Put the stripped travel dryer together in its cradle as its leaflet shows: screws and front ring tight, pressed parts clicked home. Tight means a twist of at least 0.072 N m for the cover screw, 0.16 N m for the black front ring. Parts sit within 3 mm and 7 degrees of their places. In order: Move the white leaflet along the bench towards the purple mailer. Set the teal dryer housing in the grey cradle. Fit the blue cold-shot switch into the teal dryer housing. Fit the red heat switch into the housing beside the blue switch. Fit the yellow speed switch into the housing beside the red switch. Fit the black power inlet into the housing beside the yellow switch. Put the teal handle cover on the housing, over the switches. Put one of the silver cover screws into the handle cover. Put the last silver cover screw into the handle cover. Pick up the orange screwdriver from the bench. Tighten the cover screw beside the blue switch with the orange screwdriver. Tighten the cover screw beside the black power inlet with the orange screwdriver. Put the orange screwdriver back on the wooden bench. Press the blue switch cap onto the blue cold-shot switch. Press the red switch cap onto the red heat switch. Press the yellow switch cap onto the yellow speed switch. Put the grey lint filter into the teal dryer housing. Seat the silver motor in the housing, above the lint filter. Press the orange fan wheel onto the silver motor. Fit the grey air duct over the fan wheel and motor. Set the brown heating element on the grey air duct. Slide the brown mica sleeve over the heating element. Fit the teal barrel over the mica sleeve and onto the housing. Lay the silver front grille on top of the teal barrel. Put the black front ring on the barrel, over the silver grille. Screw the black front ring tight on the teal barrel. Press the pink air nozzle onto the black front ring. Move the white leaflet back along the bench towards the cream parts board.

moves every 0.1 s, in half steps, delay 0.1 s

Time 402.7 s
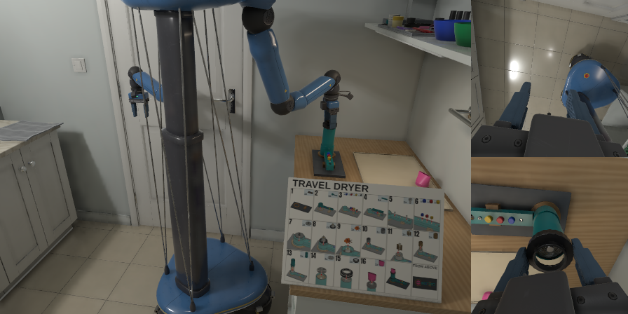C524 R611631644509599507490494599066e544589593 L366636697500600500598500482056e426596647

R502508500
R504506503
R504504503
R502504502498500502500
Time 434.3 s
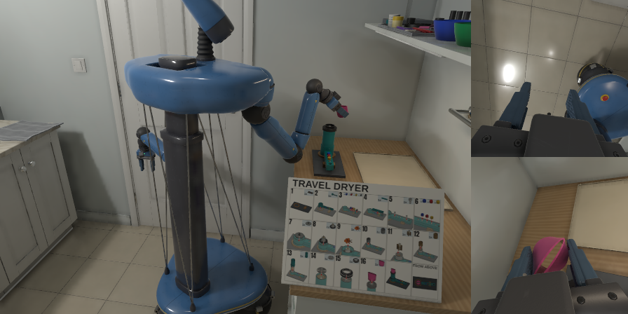C524 R629616653574560529520522405053e562652613 L366718697500600500598500482056e426677647

R500462500e498462500 L500462500e500460500
R498456500e500458500 L500456500e500458500
R498450500e504454503 L500450500e498458502
R500448498e505452505 L498448500e498458502
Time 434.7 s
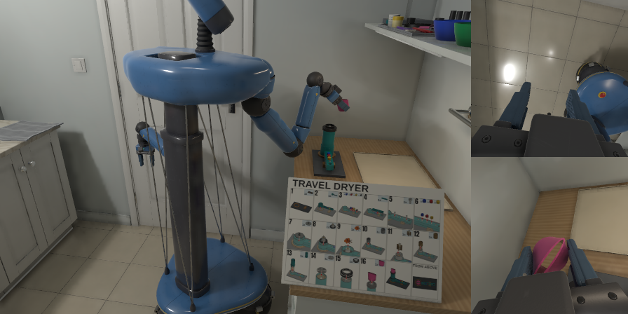C524 R629607653574560529520522405053e562643614 L366709697500600500598500482056e426668647

R500452498e504456503 L500454500e498458502
R500458500e500460500 L500458500e500460500
R500460500e500460500 L500460500e500460500
R500458500e500460500 L500460500e500460500
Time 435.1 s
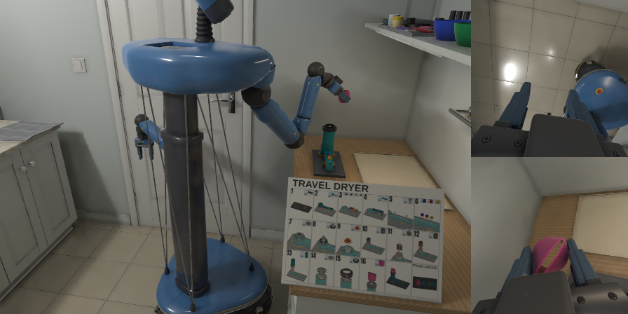C524 R629596653574560529520522405053e562633614 L366698697500600500598500482056e425659647

R500456500e500458500 L500458498e500460500
R500460500e498460500 L500460498e500460500
R500460500e500460500 L500460500e500460500
R500460500e500462500 L500460500e500460500
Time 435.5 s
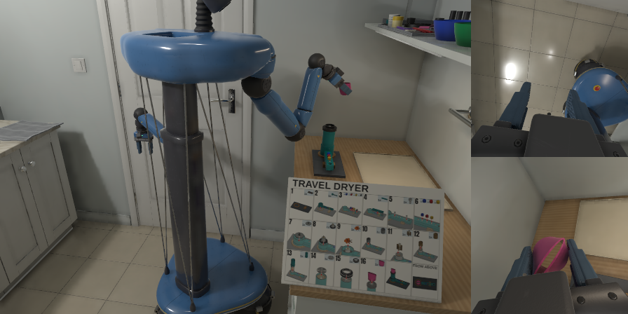C524 R629587653574560529520522405053e563624614 L366689697500600500598500482056e425650647

R500460500e498462500 L500462500e500460500
R500458500e500460500 L500460500e500460500
R500458500e500460500 L500460500e500460500
R500460500e498462498 L500460500e500460500
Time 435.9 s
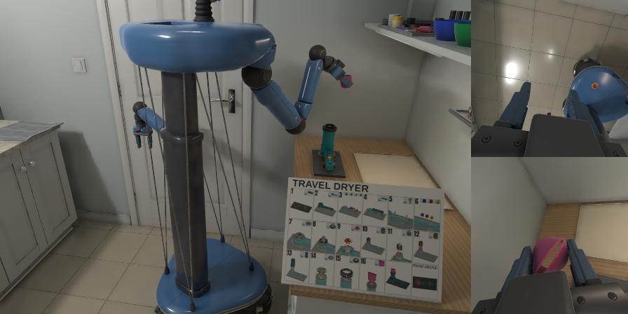C524 R629579653574560529520522405053e563617614 L366682697500600500598500482056e425643647

R500462500e498462498 L500462500e500460500
R500458498e500460500 L500458500e500460500
R498460498e500460500 L500458500e500460500
R498462500e498462500 L500462500e500460500
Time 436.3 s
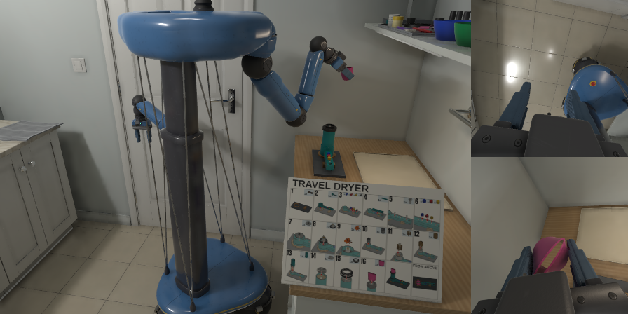C524 R629569652574560529520522405053e563606614 L366671697500600500598500482056e425632647

R500460500e500460500 L500460500e500460500
R500460500e500460500 L500460500e500460500
R500458500e500460500 L498460500e500460500
R500458500e500460500 L500460498e500460500
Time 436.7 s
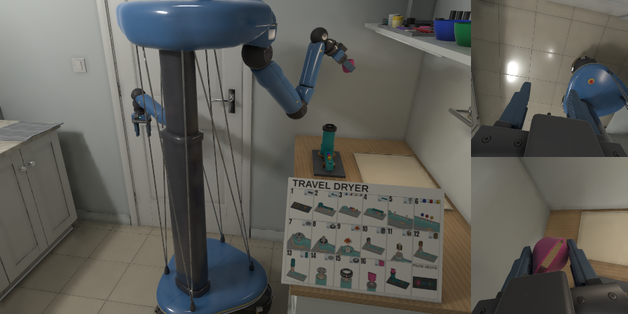C524 R629561653574561529520522405053e562597614 L366663697500600500598500482056e425623647

R500458500e500460500 L500458500e500460500
R500460500e498462500 L500460500e500460500
R500460500e500460500 L500460500e500460500
R500460500e500460500 L500460500e500460500
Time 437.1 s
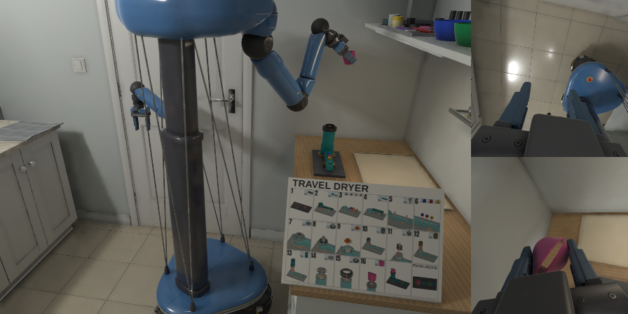C524 R629551653574560529520522405053e562588614 L366654697500600500598500482056e425614647

R500460500e500460500 L500460500e500460500
R500460498e500460500 L500460500e500460500
R498460498e500462500 L500460498e500460500
R498458500e500460500 L500460498e500460500
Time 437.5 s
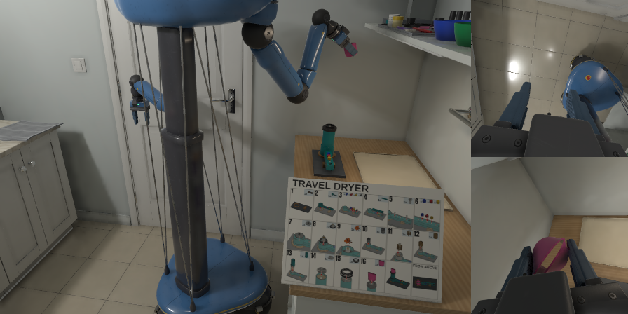C524 R629543653574560529520522405053e563579614 L366645697500600500598500482056e425605647

R500462500e496462497 L500464500e500460500
R500470500e493468493 L500470500e502460498
R500478500e493476493 L500478500e502468498
R500486500e496486497 L498484500e500482500
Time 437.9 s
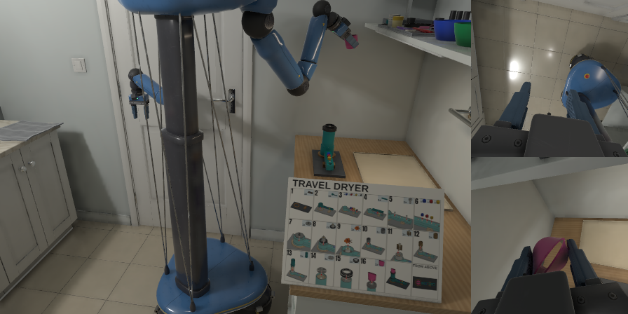C524 R629535653574560529520522405053e562572613 L366637697500600500598500482056e426597646

R500492500
R500496500 L500496500
hold
hold
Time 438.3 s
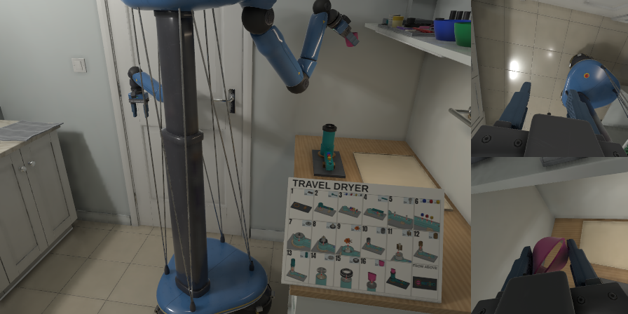C524 R629534653574560529520522405053e562571613 L366636697500600500598500482056e426596647

hold
R495528495498506502500
R491560493497514504500
R487588492495524505500
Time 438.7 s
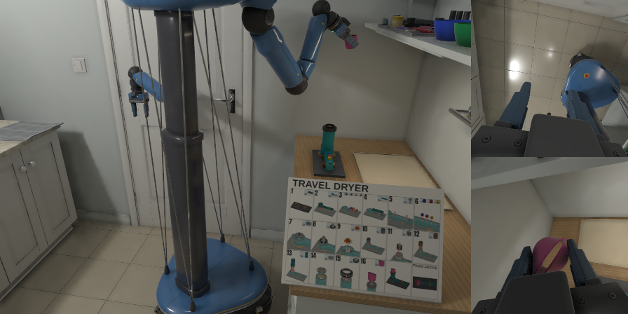C524 R628541652574562525515521403053e558575612 L366636697500600500598500482056e426596647

R484610488492534511500
R480624485492546515500
R476628483492552517500
R476628483493556519500
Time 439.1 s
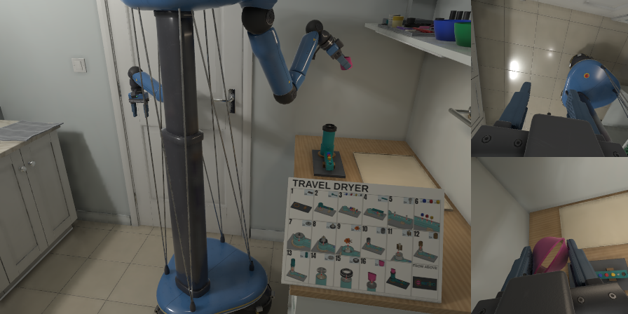C524 R625564649572569501486517402053e548582608 L366636697500600500598500482056e426596647

R474630484495558522500
R474630484497558524500
R472628486501556522500
R471626488503550519500
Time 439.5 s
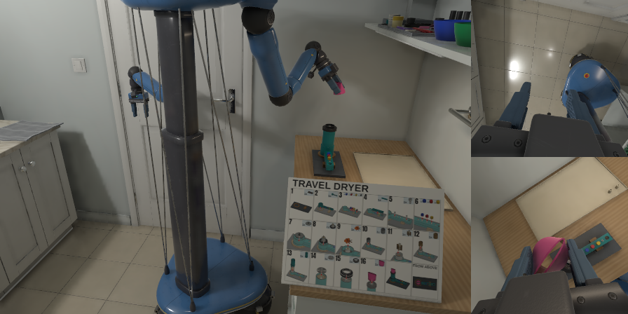C524 R618596645550580467439506421053e544584608 L366636697500600500598500482056e426596647

R473622490506544517500
R477608493506534513500
R482590496505524509500
R488564496503512505500
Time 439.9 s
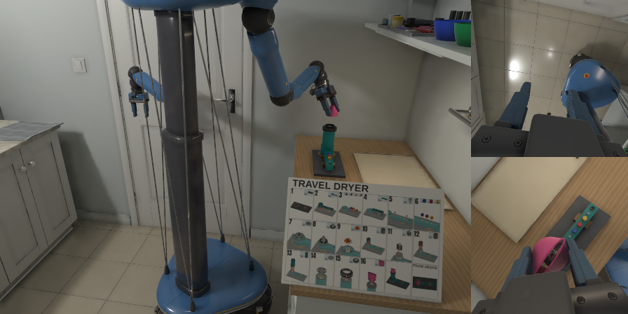C524 R613621644532585458419501441053e545584607 L366636697500600500598500482056e426596647

R494542499502504502500
R498520500
R500504500
hold
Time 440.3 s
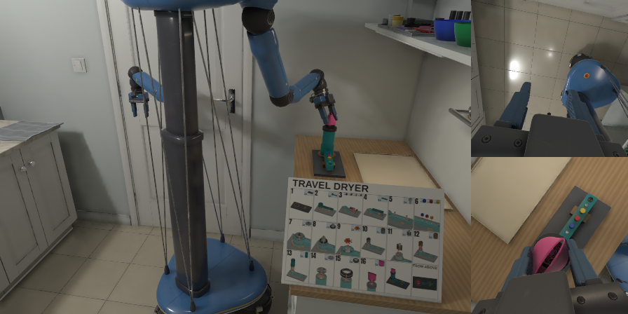C524 R613627644530586458418501442053e544584607 L366636697500600500598500482056e426596647

hold
R500504500
R500508500
R500508498
R503504496
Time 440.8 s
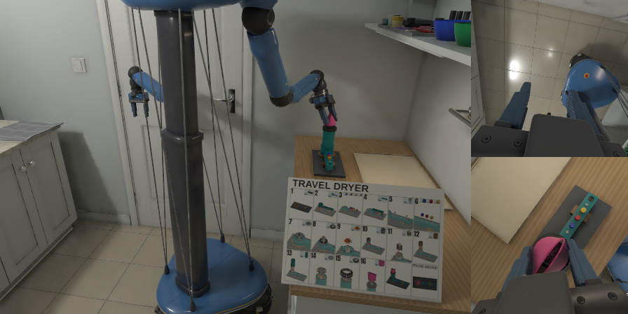C524 R613628644530586458418501442053e544584606 L366636697500600500598500482056e426596647

R503502496
R500502498502500502500
R500504498507500505500
R500504498513500510500
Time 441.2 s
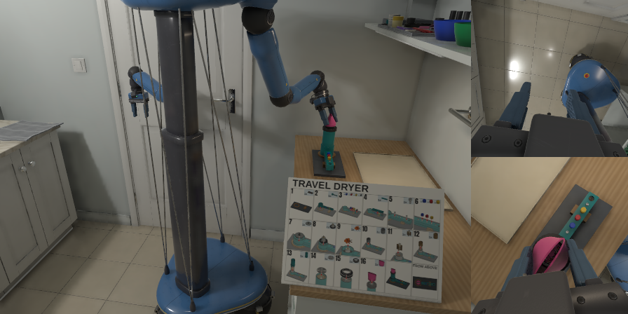C524 R613629643529587460418501442053e545584606 L366636697500600500598500482056e426596647

R500504498509500507500
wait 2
R500502500500500500500
hold
R500506498
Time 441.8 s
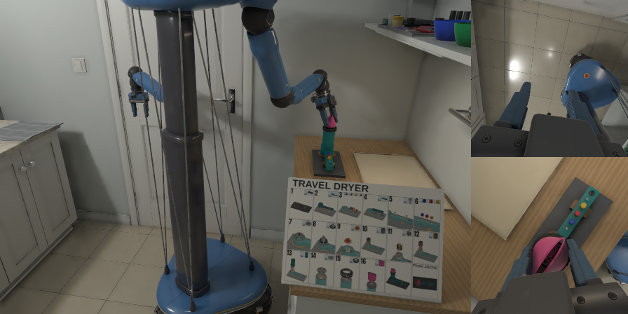C524 R613629643526590464418500442053e545585605 L366636697500600500598500482056e426596647

R500510498
R500514498
R500518498
R500522498
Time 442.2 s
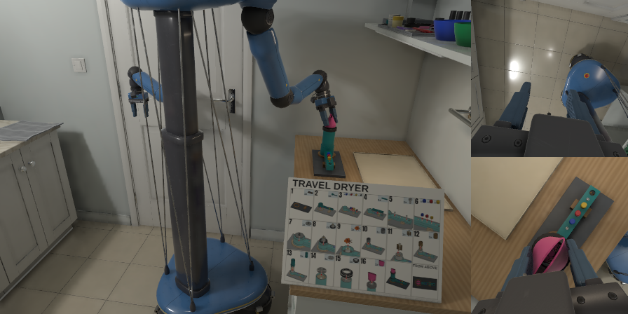C524 R613630643526590464418501442053e545585605 L366636697500600501598500482056e426596647

R500524498
R500526498
R500526498
R504502501500500500500
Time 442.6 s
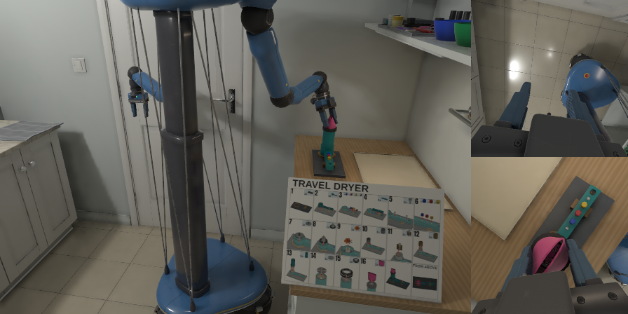C524 R613631643527589464418501442053e545585605 L366636696500600501598500482056e426596647

R502502498500500502500
hold
R500502500
hold
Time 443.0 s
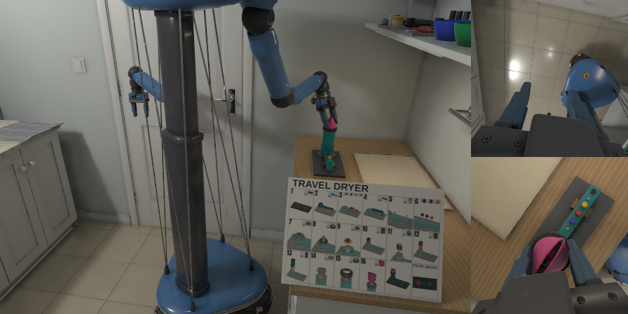C524 R613631643526590464418500442053e545585605 L366636697500600500598500482056e426596647

hold
hold
hold
R500500498
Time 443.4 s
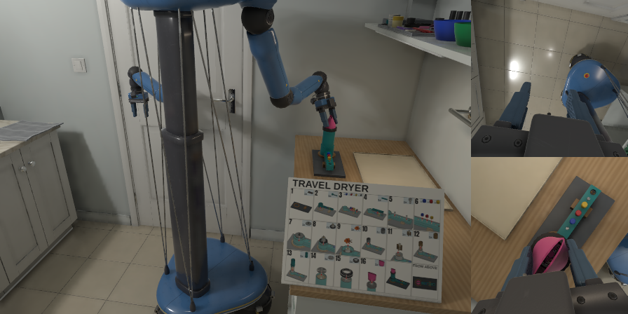C524 R613631643526590464418501442053e545585605 L366636697500600500598500482056e426596647

R500498498
R500494498
R498490498
R498490500
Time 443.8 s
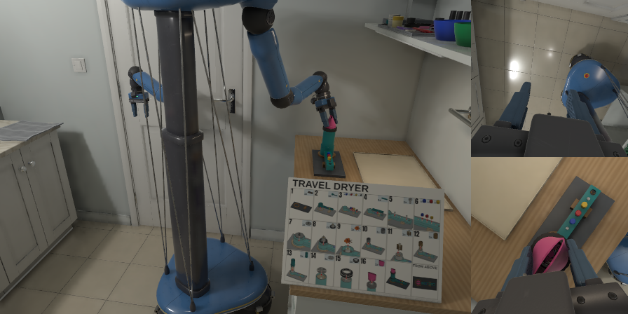C524 R613631643526590464418500442053e545585604 L366636697500600500598500482056e426596647

R500492500500500500500
R500494502
hold
hold
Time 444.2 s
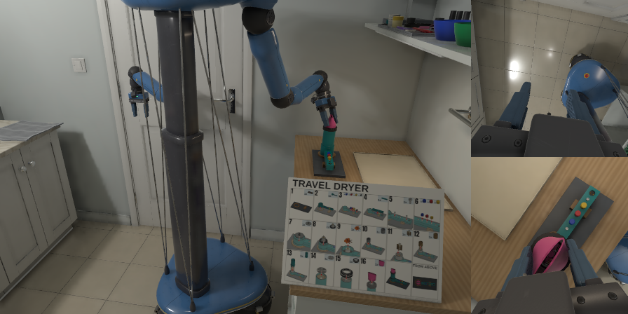C524 R613630643526590464418500442053e545585604 L366636697500600500598500482056e426596647

hold
R498504500
R498508500500500500510
R498506500500500500508
hold
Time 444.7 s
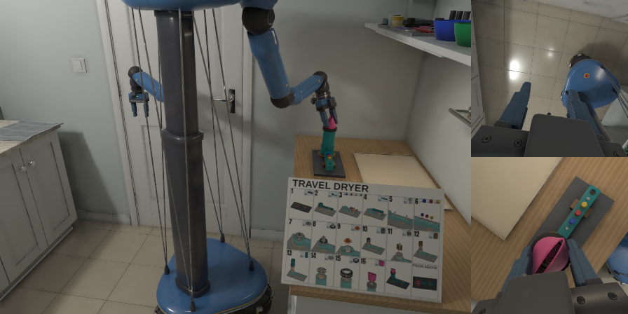C524 R613631643526590464418500442053e545585604 L366636697500600500598500482056e426596647

hold
hold
hold
hold
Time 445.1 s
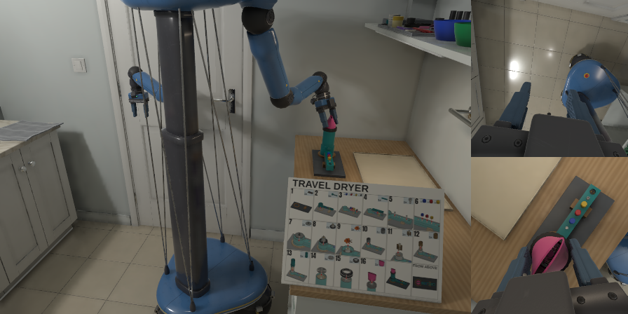C524 R613631643526590464418500442061e545585604 L366636697500600500598500482056e426596647

hold
R500470500502500498500
R502440500505500497500
R502428498505502493500
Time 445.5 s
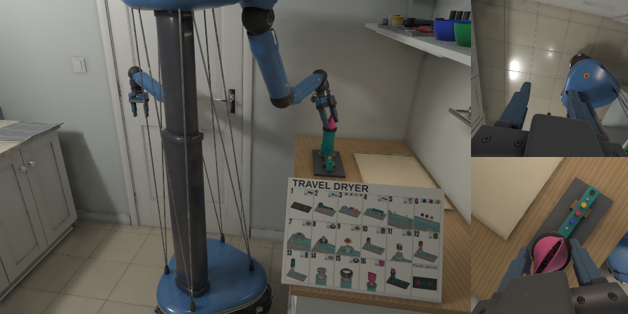C524 R613625643527590466418503442061e545585604 L366636697500600500598500482056e426596647

R503430494503502492500
R503450476504504488500
R505472452502506486500
R501490419500506486500
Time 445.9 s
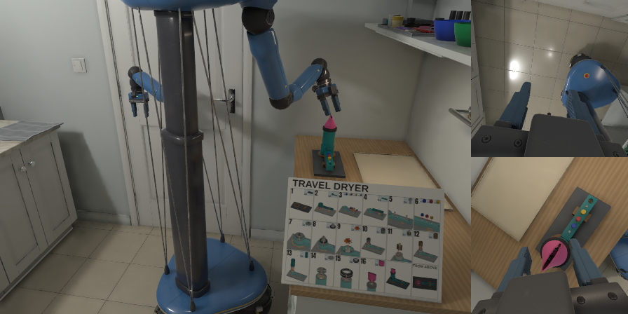C524 R613614638534588468417511445061e542587601 L366636697500600500598500482056e426596647

R499498393498506488500
R493498376
R490494371496500499500
R485494373495498505500
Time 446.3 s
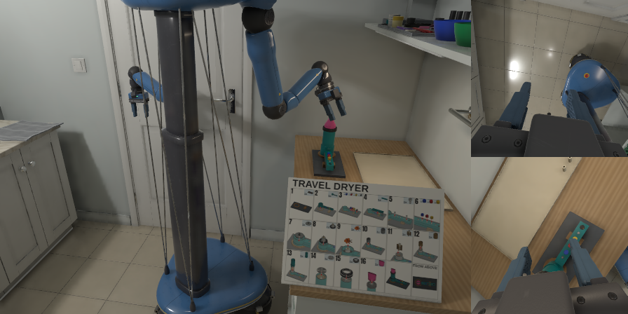C524 R612613612538586466417515446061e533594586 L366636697500600500598500482056e426596647

R483494372497494510500
R483494374496492512500
R483494372498492514500
R481494372498490514500
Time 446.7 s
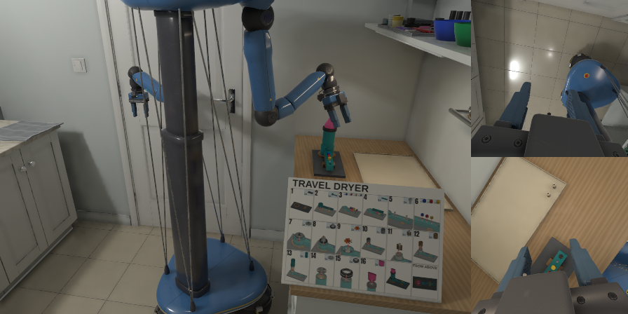C524 R609612587533588466419508442061e526596577 L366636697500600500598500482056e426596647

R481496372498490516475
R481498372498490516500
R481498372498488516500
R481498372498486516500
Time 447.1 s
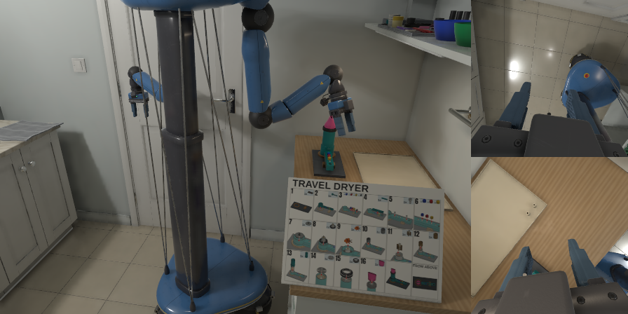C524 R604611556525592469424498435042e520596571 L366636697500600500598500482056e426596647

R482498370496488516500
R482500370494488517500
R482500370493486519500
R482500370491484521500
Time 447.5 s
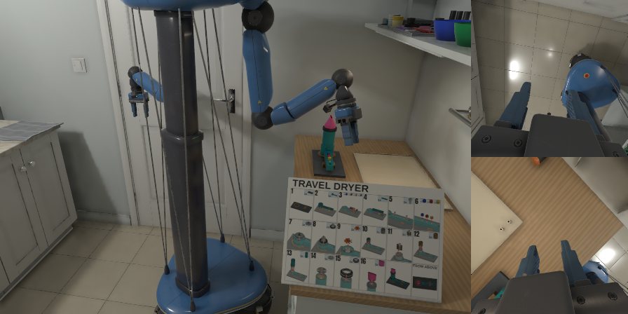C524 R600610527516594468432487427036e525596568 L366636697500600500598500482056e426596647

R480498370488484525500
R478496370488484531500
R476494369487482537500
R474490369490480543500
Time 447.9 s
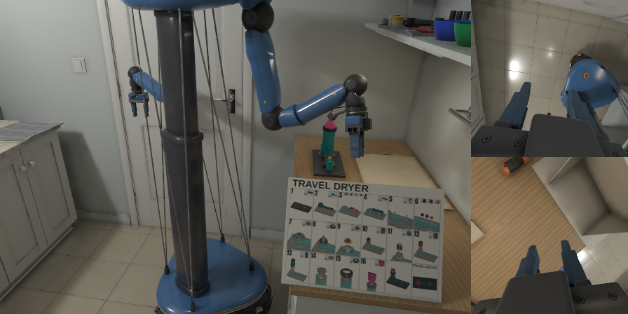C524 R595610499500592462447467421036e535593558 L366636697500600500598500482056e426596647

R474486371491480547500
R474484381496480546500
R474486395500482542500
R479488416501486535500
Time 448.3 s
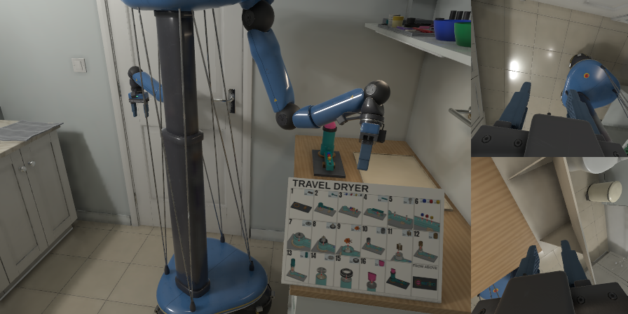C524 R588607473475587458473452416036e547587545 L366636697500600500598500482056e426596647

R486492438503490525500
R493496463502492514500
R496498483501496506500
hold
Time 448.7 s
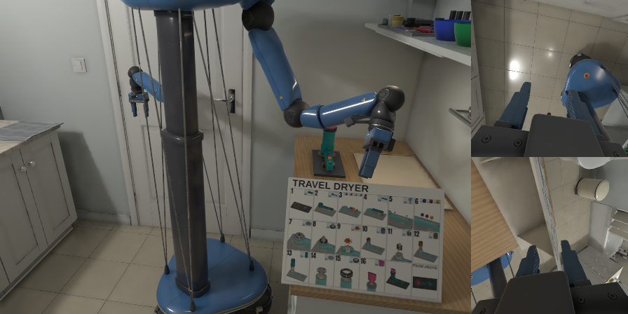C524 R586606464467584458484451414036e550583539 L366636697500600501598500482056e426596647

R500500498500500502500
hold
hold
hold
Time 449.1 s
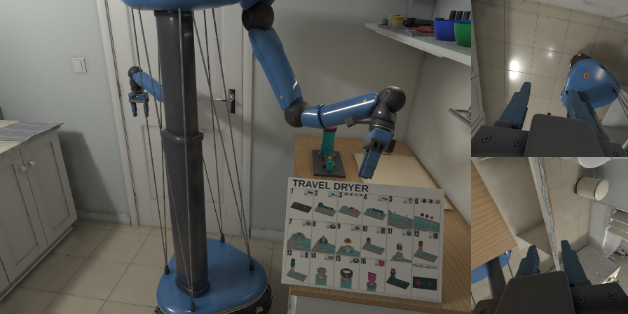C524 R586606463466584458485451414036e550583539 L366636697500600500598500482056e426596647

R500498500
hold
R502498502
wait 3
R491512491
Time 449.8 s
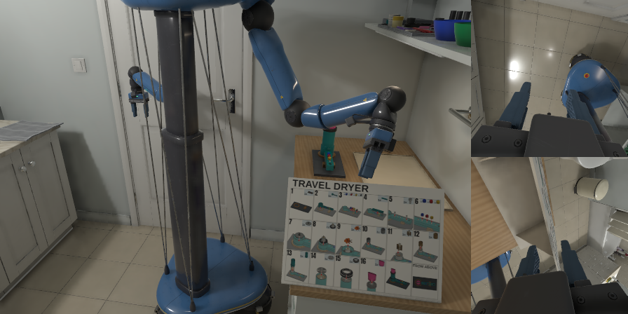C524 R586606464466584458485451414036e551583539 L366636697500600500598500482056e426596647

R484526482500498500500
R479540477
R479546475
R483542479
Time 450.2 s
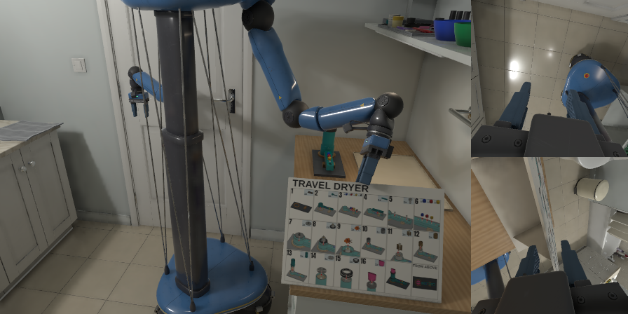C524 R583613459466584458485451414036e548584538 L366636697500600500598500482056e426596647

R488532484
R493520489
R497510495
hold
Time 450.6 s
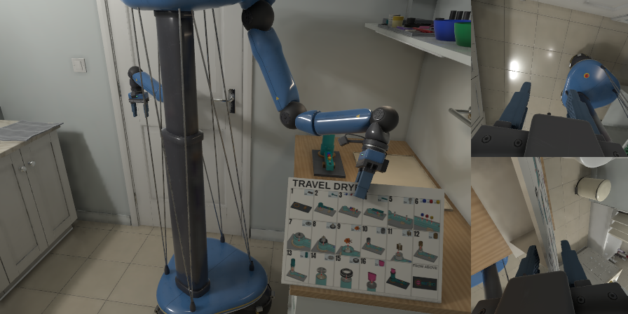C524 R581619456466584458485451414036e546584538 L366636697500600500598500482056e426596647

R498500500
R498500500500500498464
hold
R500498500500500500500
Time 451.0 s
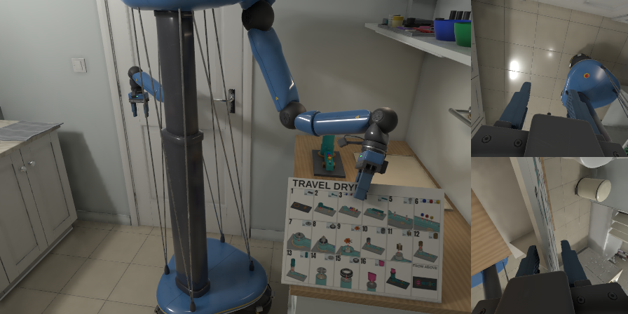C524 R580619456467584458485451414036e546585538 L366636697500600500598500482056e426596647

hold
hold
R500500500
hold
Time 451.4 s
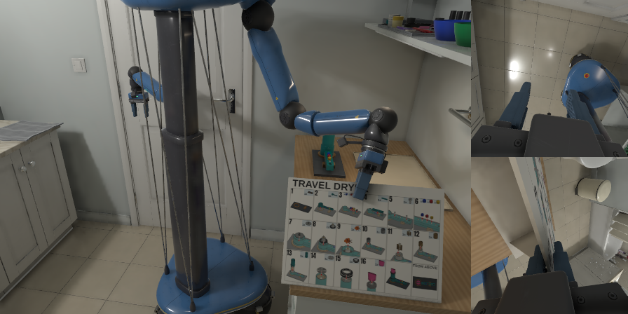C524 R580619456467584458485451414008e546585538 L366636697500600500598500482056e426596647

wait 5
R500502500
hold
hold
R500482500
R497462504
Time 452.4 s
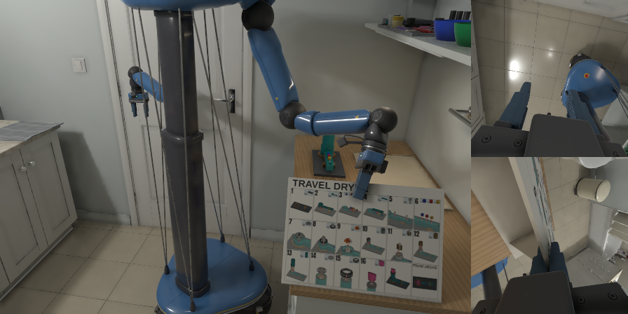C524 R580619456467584458485451414007e546585538 L366636697500600500598500482056e426596647

R490452517
R477456537
R464476558
R458494569
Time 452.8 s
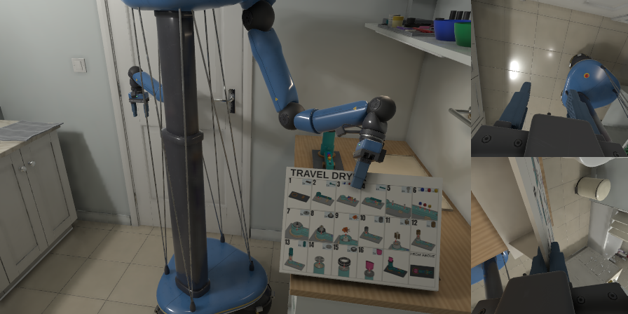C524 R577610462467585458485452414007e543588543 L366636696500600501598500482056e426596647

R463504560
R476506539
R490506517
R497502504
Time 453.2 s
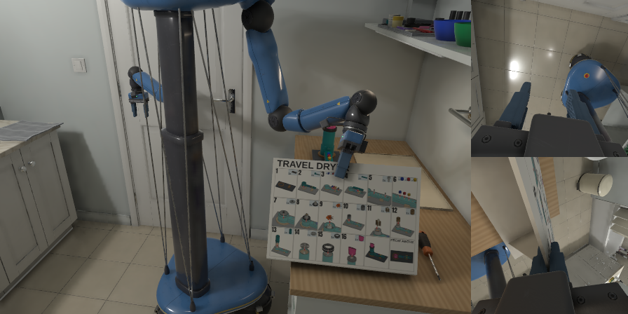C524 R570611473467585458485451414007e537591550 L366636697500600500598500482056e426596647

hold
hold
hold
hold
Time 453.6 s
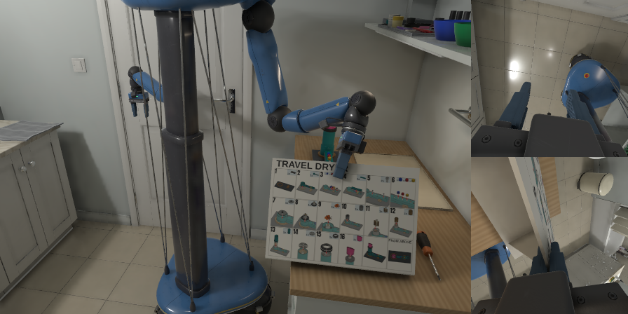C524 R570612473467585458485452414007e537591550 L366636696500600501598500482056e426596647

hold
R500498502
hold
hold
hold
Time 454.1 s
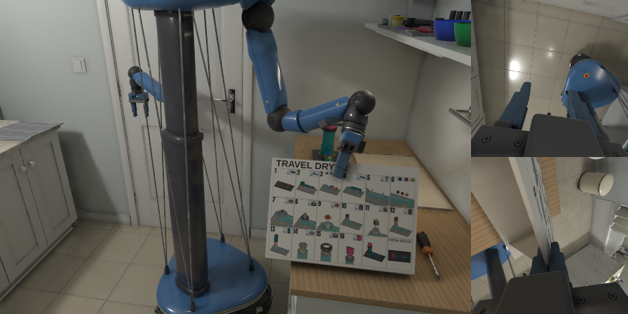C524 R570612473467585458485452414007e537591550 L366636697500600501598500482056e426596647

B499499500
B496498500
B492496500
B487493500
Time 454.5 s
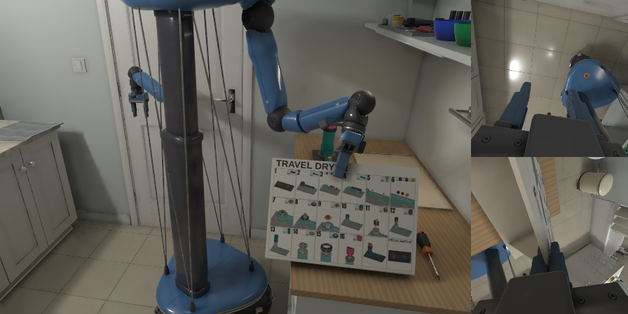C524 R570611472467584458485451414007e536591548 L366636695500600500598500482056e425596645

R499498496 B483490500
B479488500
B475486500
B472483500
